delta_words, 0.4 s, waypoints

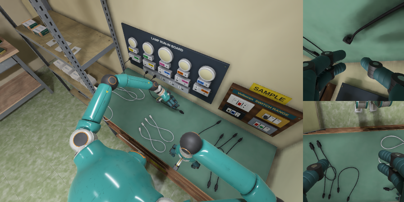R 94 741 164, 0 100 0, -79 0 61, 80, tips 0 -49 146, 12 47 146, -12 47 146. L 114 953 599, 69 69 -21, -1 30 95, 23, tips 0 20 146, 12 -20 146, -12 -20 146. Base. Camera 1024, -6 83 55, 100 7 0

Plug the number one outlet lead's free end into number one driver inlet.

R right 0 open 1t500500500i500501500m500501500 L right 34 down 30 near 29 tipaway 7 cw 7 tipleft 14 close 6t500497500i500502500m500502500 B500500500
